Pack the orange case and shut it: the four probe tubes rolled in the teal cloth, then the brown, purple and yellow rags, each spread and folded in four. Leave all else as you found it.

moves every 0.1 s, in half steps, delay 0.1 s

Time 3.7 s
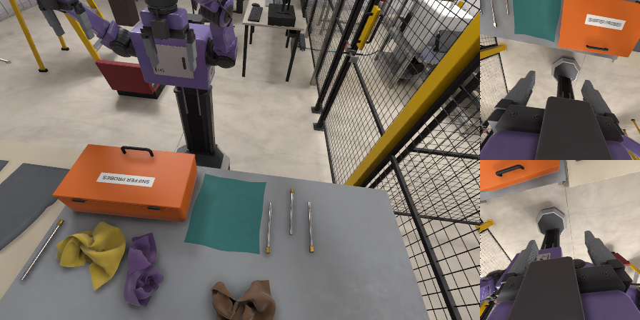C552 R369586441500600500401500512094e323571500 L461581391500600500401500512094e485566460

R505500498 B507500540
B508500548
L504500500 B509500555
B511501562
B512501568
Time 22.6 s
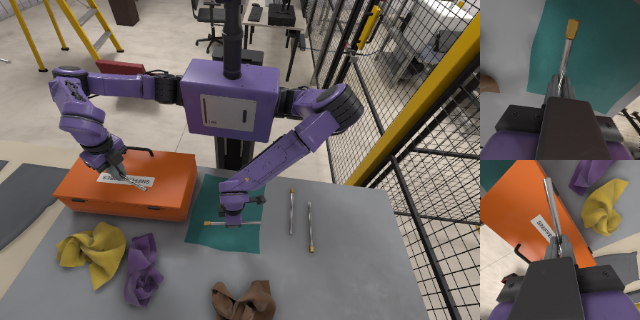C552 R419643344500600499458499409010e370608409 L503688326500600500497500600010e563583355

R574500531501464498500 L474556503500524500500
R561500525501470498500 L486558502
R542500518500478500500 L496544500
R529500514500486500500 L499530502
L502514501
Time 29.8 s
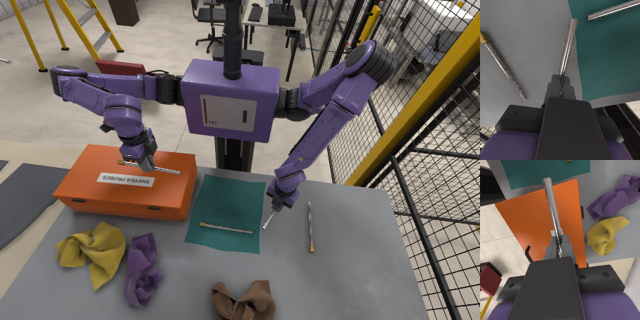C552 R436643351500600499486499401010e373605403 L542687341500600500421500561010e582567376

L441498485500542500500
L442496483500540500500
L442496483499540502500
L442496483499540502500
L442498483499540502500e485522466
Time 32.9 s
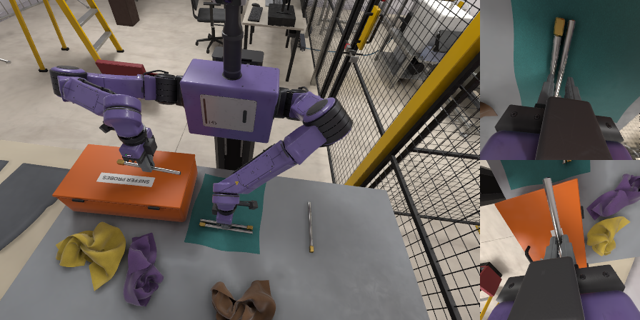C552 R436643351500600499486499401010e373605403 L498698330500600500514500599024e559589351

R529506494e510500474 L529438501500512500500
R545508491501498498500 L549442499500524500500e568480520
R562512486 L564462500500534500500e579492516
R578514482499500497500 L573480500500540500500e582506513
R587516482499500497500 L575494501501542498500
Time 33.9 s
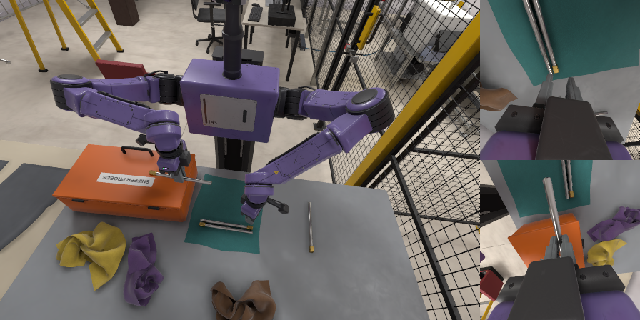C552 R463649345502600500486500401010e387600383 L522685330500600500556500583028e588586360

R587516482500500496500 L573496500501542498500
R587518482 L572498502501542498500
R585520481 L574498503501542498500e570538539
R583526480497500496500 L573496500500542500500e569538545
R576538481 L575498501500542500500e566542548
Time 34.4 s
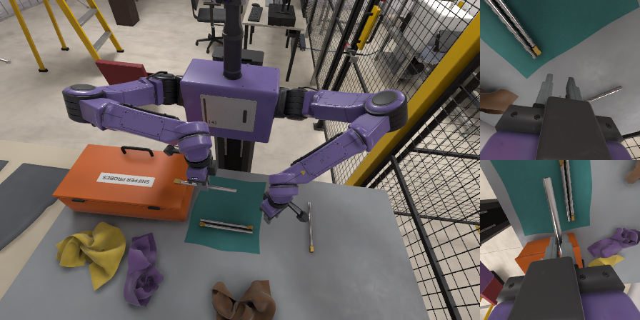C552 R484653340504600500487501401010e405600370 L541684330500600500582500557028e608595370

R567550481 L573498500500542500500e560542549
R550564484499500497500 L572496502501542498500e557542552
R534576485 L572498502501540498500e552548552
R519584489e516550481 L572500502499542497500
R512588490e510552485 L572506502500542500500
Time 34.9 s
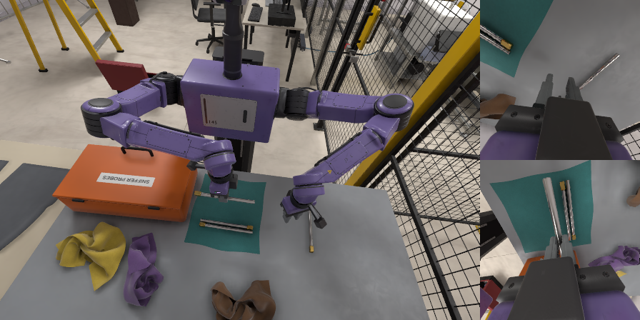C552 R497667336506600500487500401010e414608363 L558683330500600500596500527028e622606382

R506588492e506554487 L572514502500542500500
R505588494e505556489 L574528503501540498500
R504588495 L572548504499538497500
R502586496 L564564505499536497500
R501576498 L545572504501524498500
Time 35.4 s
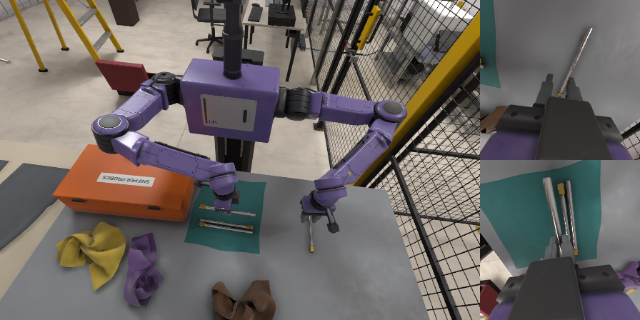C552 R498685335506600500487500401010e416618361 L572688331500600500600500497028e628618392

R500562500 L523568502500512500500
R499544502e501528498 L509554500
R498526499 L503536499498502499500
R499512502 L500518500
R500504500
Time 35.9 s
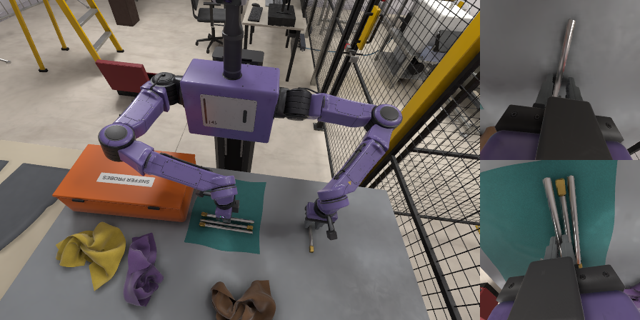C552 R498698334506600499487500401010e417626360 L579702331500600500599500486028e629623394

hold
hold
hold
L496498498500500500481
R498500499500500500510 L494498499500498500471
R498500499500500500505
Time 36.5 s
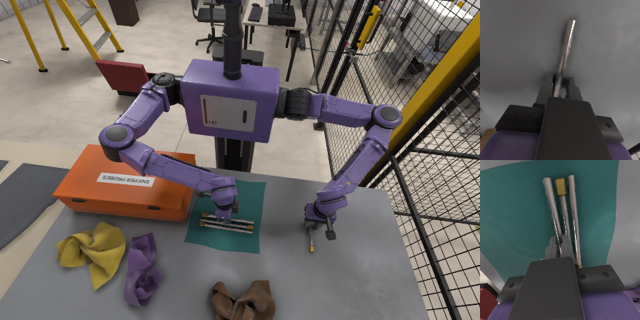C552 R499699335506600499487500401010e417626360 L578703331500600500599500486011e629622393

hold
hold
hold
L500500500
R500500500500500500503
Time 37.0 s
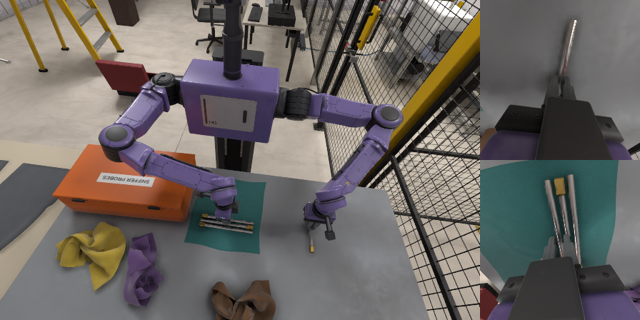C552 R498699334506600499487500401015e417626360 L578703331500600500599500487010e629622393

hold
hold
hold
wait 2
R500492500500500500503 L500492500
R498482499502500501507 L500480500
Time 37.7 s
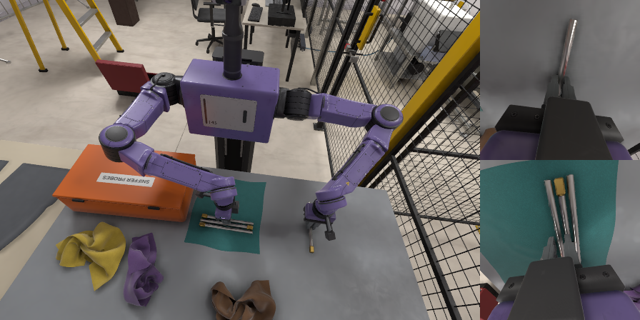C552 R498699334506600499487500401021e417626360 L578702331500600500599500487010e629622393

R495464497501500503500 L500460500
R491446496500500504506e496466503 L496444503500498500500
R485424495499500506500e496454505 L483434503500490500500
R480408490501502507503e492448507 L466434506502478501500
R467404482501502507500e486444511 L451452505503468499500
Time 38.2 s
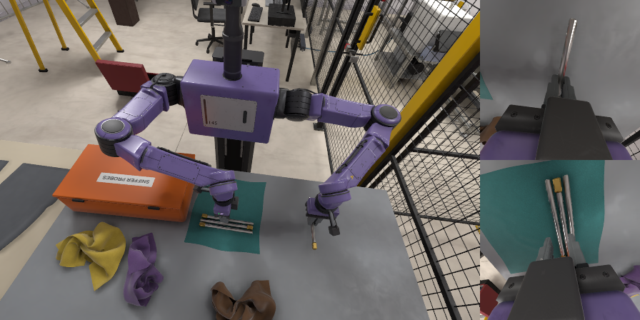C552 R496685333503600499486500401034e416617361 L575690331500600500600500493010e629622395

R452410475502500505500e477448515 L441476507503462499500
R437424465e464460520 L437492507500460500500
R424436459e456476521 L437496507499460502500
R416446457e450484525 L438496508499460502500
R411454459e449488527 L438496508500460500500
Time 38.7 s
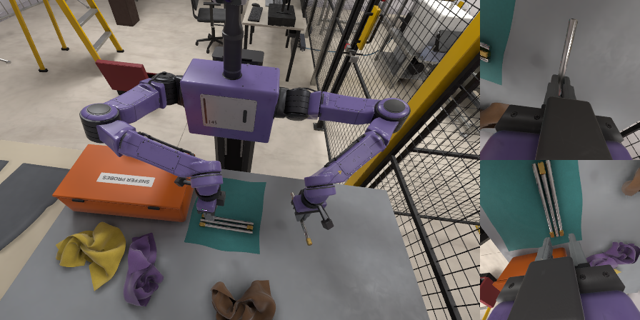C552 R484669327501600500486500401034e410610364 L563687333500600500598500520010e625611386

R406466465e448494528 L438498508500458500500
R400476472e442504532 L437496505500458500500
R393486482e440506536 L437496505499458502500
R394494489e438508541 L438496508499460502500
R407498495e449506537 L438496508499460502500
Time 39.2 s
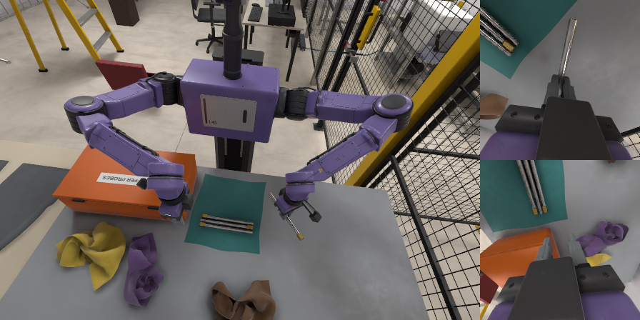C552 R459663320501600500486500401034e394609373 L548687334500600500584500554010e614598374

R424500496e458512531 L440496509500460500500
R446500496 L439496506500460500500
R466500497 L439496506500460500500
R483500498 L438496508501458503500
L437496507501458503500
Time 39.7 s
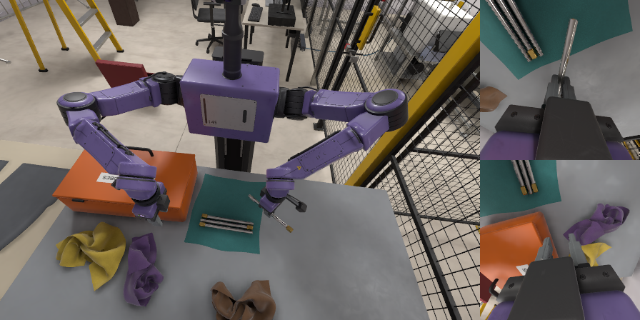C552 R448663319501600500486500401034e388611378 L535686336501600500566500575010e603591367

L432500507499458502500
L421504506500460500500e419478465
L410510507500460500500e407484462
L399516507500460500500e397490461
L395524507499460502500
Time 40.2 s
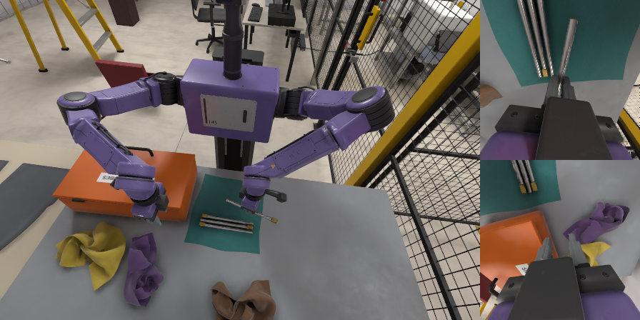C552 R447663319500600500486500401034e388611378 L518687338500600500538499593010e586585360

L397530506499462502500
L420540505499470502500
L449548504499482502500
L477544502499492502500
L494532499
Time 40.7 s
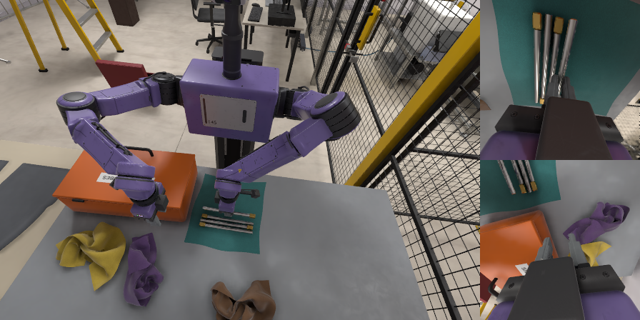C552 R447663319500600500486500401034e388611378 L499695339500600500515500599010e563586353

L501516498
L501506498500500500500
hold
hold
hold
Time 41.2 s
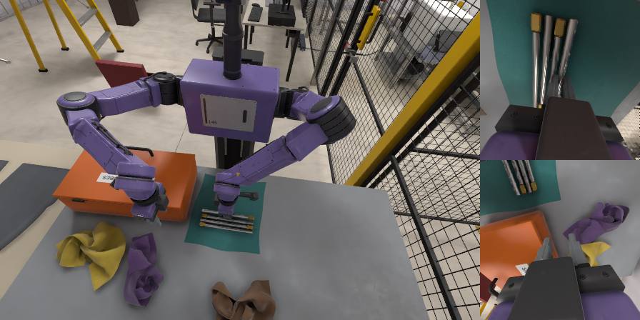C552 R447663319500600500486500401034e388611378 L499699339500600500514500599010e560588352

L502500501
L502502501500500500510
L500502500500500500505
R502500501 L500502500
R506500501 L500500500500500500503
R514502498 L500500500500500500504
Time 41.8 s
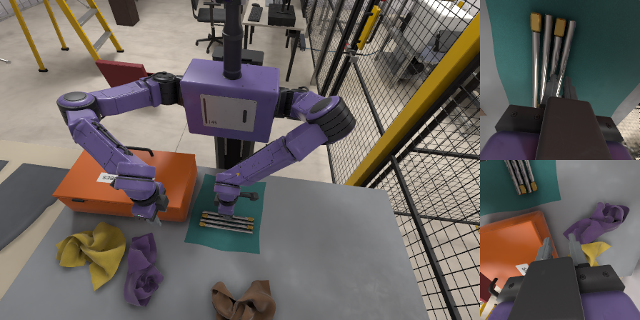C552 R447663319500600500486500401034e388611378 L499699339500600500514500599015e560588352

R528504498 L503494499
R544508497 L504488497
R563512495 L504474495e517492506
R575514492500502500497 L506464492500500500505e522488509
R584516492 L514454480e532486511
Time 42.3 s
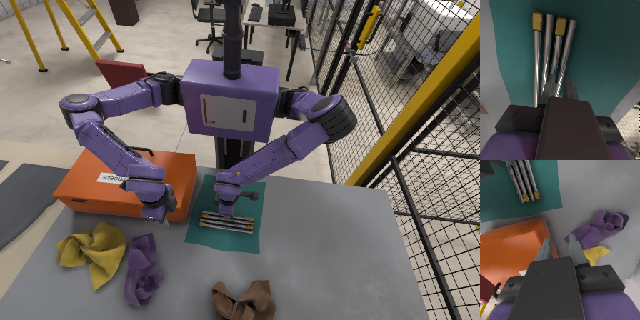C552 R456665318500600500486500401034e395610373 L499696338500600500514500599025e563587353

R584518492 L524454465e539488510
R580530495 L533468450e542500505
R569544496 L538486441500500500504e538512499
R552562499 L540500435e532520493
R534574499 L541504433e529522492
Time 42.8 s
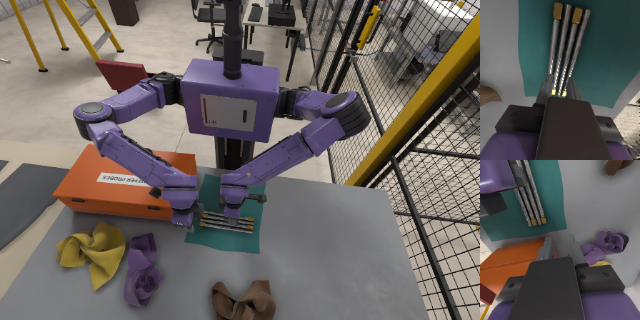C552 R474672317500600501486501401031e407613365 L506689329500600500514500599028e571587353

R521582502 L541508433e526522493
R514586503 L540514437498500499503e520526490
R510586503 L535528446
R505584503e507548495 L528544456e506518492
R504574502e506544496 L518552473e497534483
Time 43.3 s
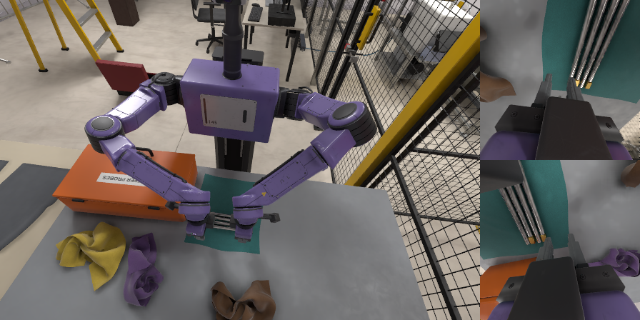C552 R478690317500600501486501401031e410623363 L514693314500600500514500599031e575593351

R501562503e505538498 L506550487
R500542500e505524498 L501538498
R499526502e503516499 L500524500
R499514502
hold
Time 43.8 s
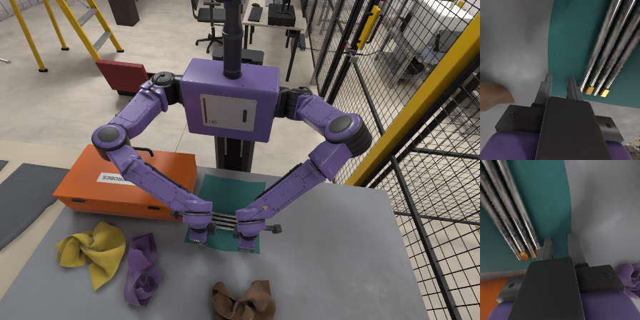C552 R479701317500600500485500401031e411628362 L516701312500600500514500599031e574598348

R500500500 L499500502
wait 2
L500500500
R500502500 L500502500
L500504500
R500504500
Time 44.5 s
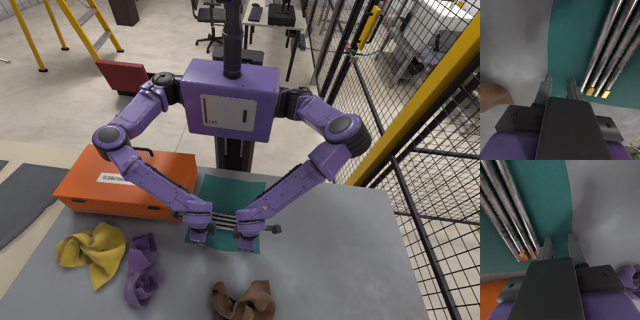C552 R479702317500600500486500401031e410629362 L516702312500600500514500599031e574598348

L500502500
R500504500 L500502500
R500502500500500500496 L500504500500500500496
R500504500 L500506500
R500504500500500500495 L500506500
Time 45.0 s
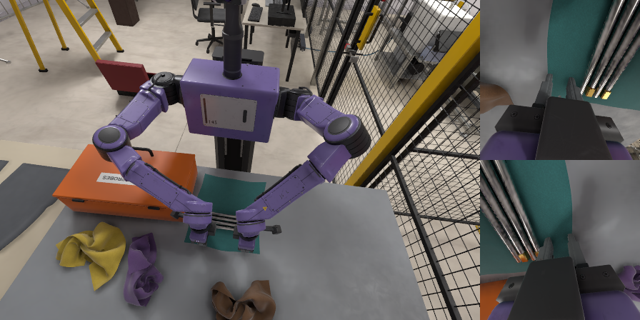C552 R479703317500600500486500401031e410629362 L516703312500600500514500599027e574599348

hold
R500506500
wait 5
L500504500
R500504500
hold
R500506500
hold
L500506500
hold
hold
L500504500
hold
hold
L500506500
R500504500
hold
R500506500
L500504500
hold
hold
L500506500
hold
hold
hold
L500504500
hold
hold
L500506500
hold
hold
hold
hold
L500504500
hold
hold
L500506500
hold
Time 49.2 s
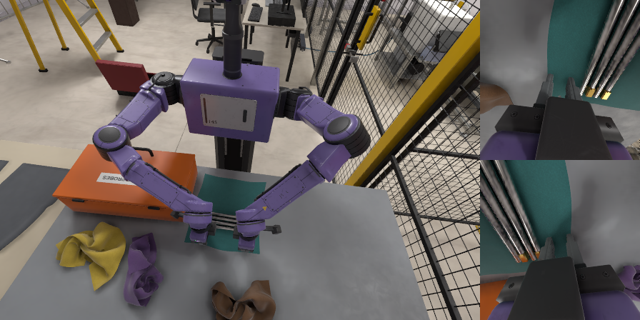C552 R479703317500600500486500401026e411629362 L516703312500600499514501599027e573598348

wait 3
L500504500
hold
R500506500502500501496 L500506500500500500495
hold
hold
R500504500500500500500
R500506500500500500495 L501504498502500501495
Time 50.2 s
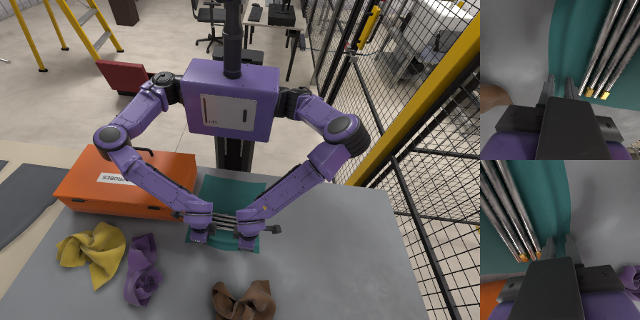C552 R479703317500600500486500401023e411629362 L516703312500600499514501599023e573598348

hold
R500506500502500501495 L501506498500500500496
hold
L500506500
hold
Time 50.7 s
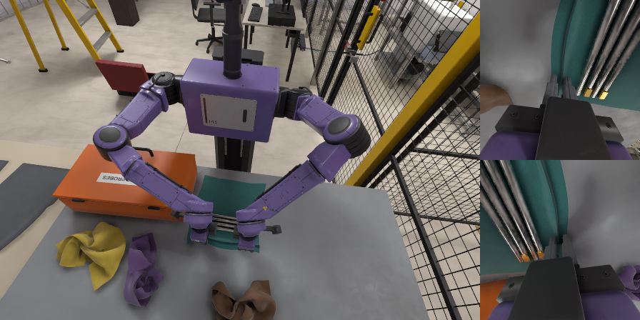C552 R479703317499600500486500401013e411629362 L516703312500600499514501599014e574598348

hold
hold
hold
hold
hold
hold
hold
hold
hold
hold
hold
hold
hold
hold
hold
hold
L500508500
hold
L500506500
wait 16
L500508500
hold
L500506500
hold
R498508499
hold
R500506500
hold
hold
hold
hold
R498506499500500500496 L500508500502500501496
L500506500
L500506500500500500497
hold
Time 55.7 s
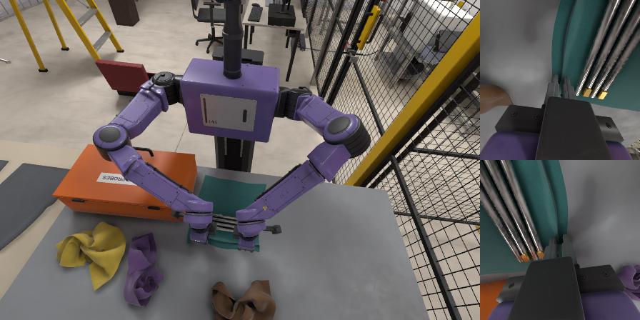C552 R479703317500600500486500401013e411629362 L516703312499600500514500599005e574599348

R500508500 L501506498501500498505
hold
R500506500
L500506500500500500497
hold
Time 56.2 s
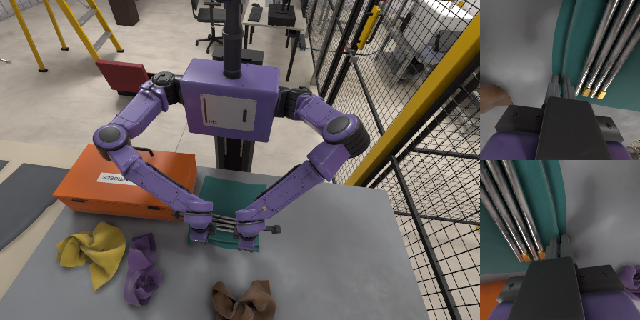C552 R479703317500600500486500401008e411629362 L516703312500600500514500599010e573598348

hold
R500508500 L500508500502500501505
hold
R500506500 L501506498
hold
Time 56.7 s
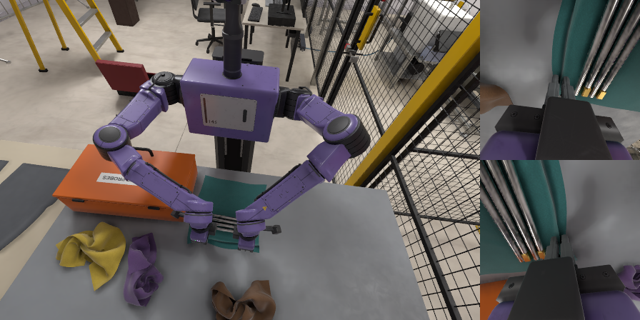C552 R479703317500600500486499401008e411629362 L516703312500600500514500599009e573599348

R498506499502500501497 L501506498500500500497
R500508500
R498508499500500500505 L502506501
R498506499 L502506501501500498504
R498506499500500500495 L500506500501500498495
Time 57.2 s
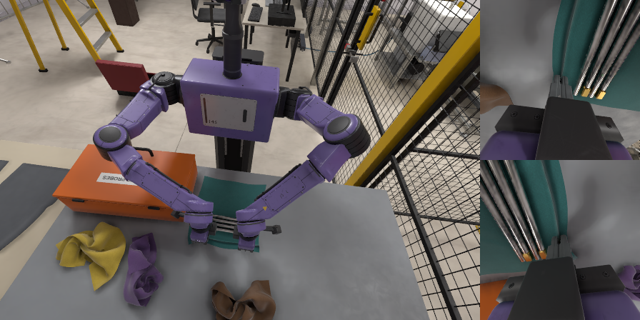C552 R479703317500600500486500401005e411629362 L516703312500600499514501599003e573598348

hold
L501508498
R498508499
L501506498
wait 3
R500504500 L500504500
R500500500 L500500500
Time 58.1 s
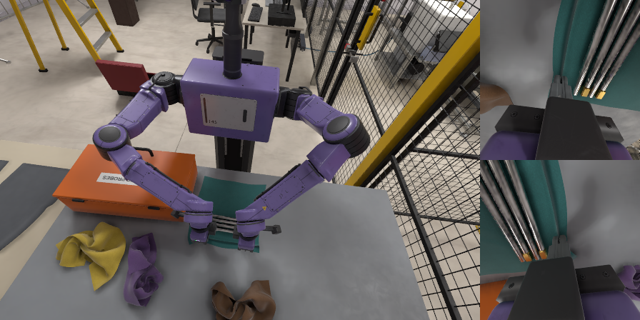C552 R479703317500600499486499401001e411629362 L516703312500600499514501599001e573598348

R499494502503500499500 L502492501
R499486502 L501484503
R499474506 L501474507502498501500
R502466510 L501468512
R502464514 L502466514
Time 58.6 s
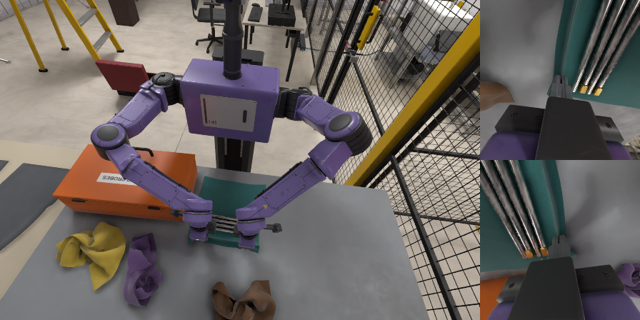C552 R479700318500600500486500401001e410627362 L516700313500600500514500599001e574597349

R502468519e488484505 L502468519
R502472523e486488506 L504470524
R502476528 L504474529
R505478531 L505478531
R506482534 L506484534
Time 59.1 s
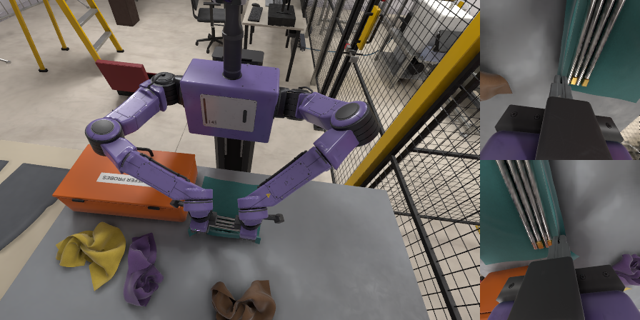C552 R479693323500600500486500401001e408623363 L517693318500600500513500599001e577591352

R505486536 L505486536
R504490538 L505490536e515486514
R504494538 L505494536e514490511
R504496538 L506498538
R504500538 L506500538
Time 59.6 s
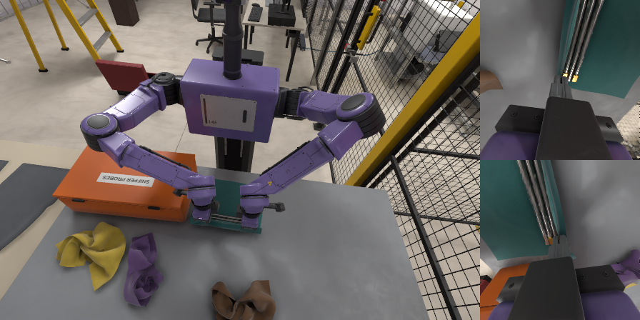C552 R481690332500600500486500401001e405619365 L518690327500600500513500599001e580587356

R506502538e494498504 L506500538
R506502538e494500504 L506502538
R506502538e494500504 L506502538
R504500533e495498502 L504502533
R503502526 L503502526
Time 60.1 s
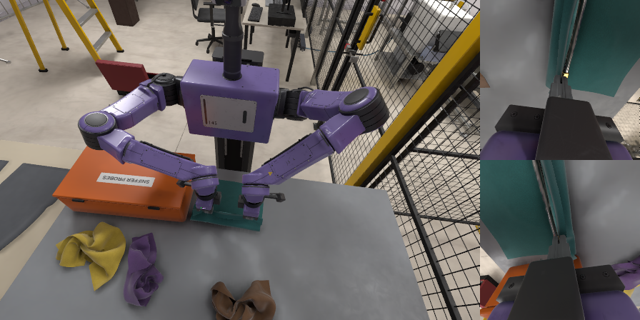C552 R482690340500600500486500401001e404619366 L519691335500600500513500599001e582585358

R502502519 L502502519
R501504512 L503502512
R501500507 L501500507
hold
hold
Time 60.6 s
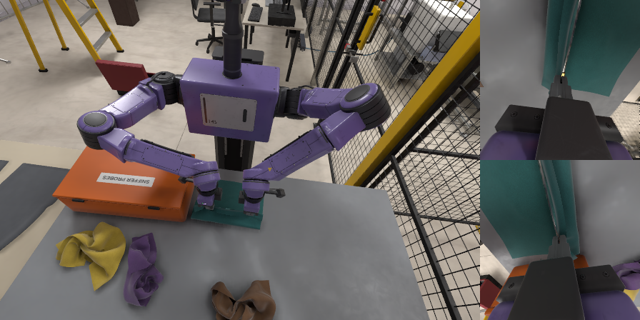C552 R482691343500600501486501401001e403618366 L519691338500600500513500599001e581583358

L500500500
hold
hold
R501500503 L501500503e505506503
R500502504 L502500505
